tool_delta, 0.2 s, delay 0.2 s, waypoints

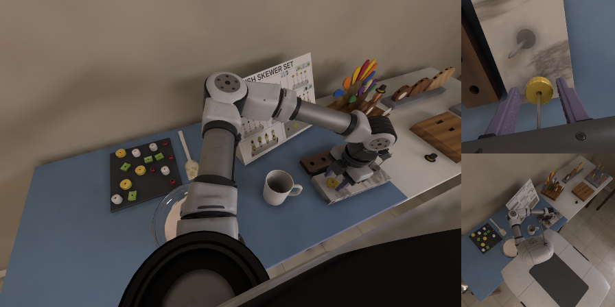R 339 542 310, 0 100 0, 33 0 -94, 47. Base. Head -22 52. Camera 606, 0 79 61, 100 0 0

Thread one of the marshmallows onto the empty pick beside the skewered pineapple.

R499499441500499499491 B499500500
